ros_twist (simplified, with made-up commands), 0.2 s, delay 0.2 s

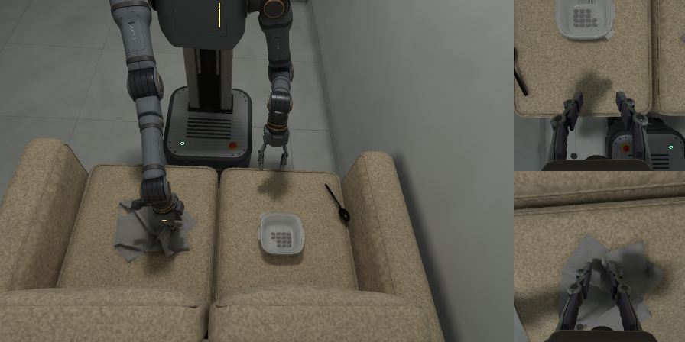R 627 -62 45, -2 11 -99, 100 -8 -3, 26. L 443 245 120, 37 0 -93, 0 -100 0, 58. Camera 1029 100 1033, -52 9 -85, 2 100 9

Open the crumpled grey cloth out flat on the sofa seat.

right_twist: {linear: {x: -0.127, y: -0.080, z: 0.021}, angular: {x: 0.33, y: 0.12, z: -0.15}}
right_gripper: {position: 0.012}
left_twist: {linear: {x: 0.000, y: 0.000, z: 0.000}, angular: {x: 0.00, y: 0.00, z: 0.00}}
left_gripper: {position: 0.058}
